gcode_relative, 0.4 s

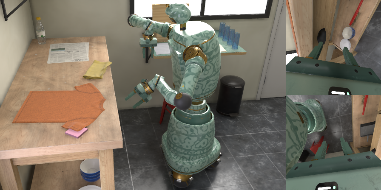R 326 -102 968, 0 0 -100, 100 1 0, 45. L 486 218 803, 79 2 -62, -62 1 -79, 65. Base. Camera 678 1768 1737, -15 -86 -49, -99 16 1

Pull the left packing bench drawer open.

T2 G91 G1 X14.9 Y10.2 Z-17.7 A0.2 B-12.1 C-0.2 S65.3
